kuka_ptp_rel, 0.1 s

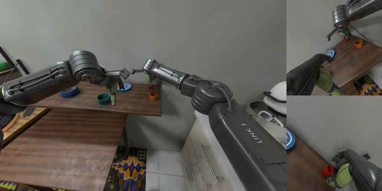R joints 99 2 -96 43 54 -63 53, 743 -55 1122, 25 -17 -95, 96 -6 27, 53, tips 15 13 124, 24 81 126, 6 81 125, -10 40 66, -22 39 60. L joints 99 43 -72 115 66 -88 62, 497 124 1178, 12 -3 -99, -98 14 -13, 96, tips 15 12 123, 23 -105 124, 6 -106 125, -10 -40 67, -22 -39 60. Torso joints 459. Base. Head 0 35. Camera 113 2 1445, 82 0 -58, 0 -100 0

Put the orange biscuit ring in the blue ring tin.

R: PTP_REL {A1 -0.53, A2 -0.08, A3 -0.13, A4 -0.14, A5 -0.39, A6 0.39, A7 0.32}
R: GRIP(53.1)
